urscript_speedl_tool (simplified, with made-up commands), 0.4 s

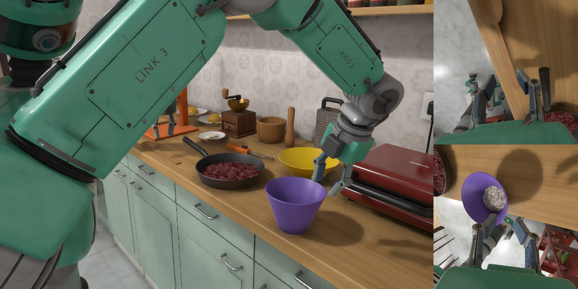R 221 317 627, -18 94 29, 51 34 -79, 34. L -198 372 1152, -9 99 12, 85 2 53, 40. Base. Camera 469, -1 34 94, 100 2 0

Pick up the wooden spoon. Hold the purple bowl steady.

right: speedl(in_tool([0.000, 0.000, 0.000, 0.00, 0.00, 0.00]), a=5)
right: rq_move(180)
left: speedl(in_tool([0.027, 0.006, 0.125, 0.01, 0.03, -0.21]), a=5)
left: rq_move(167)
set_base([0.000, 0.000, 0.000])
